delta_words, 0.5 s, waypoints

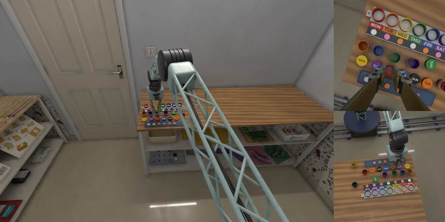R -87 796 981, 0 100 3, 97 -1 25, 21. Camera 870, 0 62 78, 100 0 0

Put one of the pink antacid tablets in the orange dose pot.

R left 102 up 6 away 34 tipaway 1 tipleft 1 close 3
